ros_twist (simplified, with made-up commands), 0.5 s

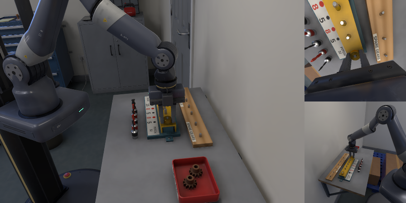R 556 105 61, 0 0 -100, 88 48 0, 27. Base. Camera 815 -479 502, -41 76 -50, 90 44 -7

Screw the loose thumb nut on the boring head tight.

twist: {linear: {x: 0.000, y: 0.000, z: -0.001}, angular: {x: -0.02, y: -0.01, z: -2.11}}
gripper: {position: 0.000}
cmd_vel: {linear: {x: 0.000, y: 0.000}, angular: {z: 0.000}}
